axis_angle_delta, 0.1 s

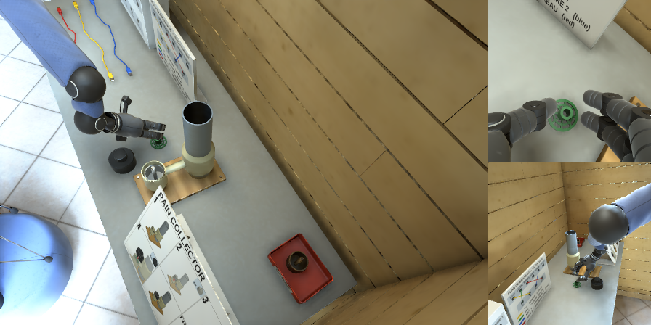R 635 -521 85, 61 -16 -78, 7 -97 25, 31, tips 0 -27 177, 15 26 178, -15 26 178. Base. Camera 178 -982 971, 49 12 -87, 43 -89 12

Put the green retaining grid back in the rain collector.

position: 0.2 -0.4 -0.8; gripper: 3.1; thumb: 0.0 0.0 0.0; index: 0.0 0.0 0.0; middle: 0.0 0.0 0.0
base: 0.0 0.0 0.0
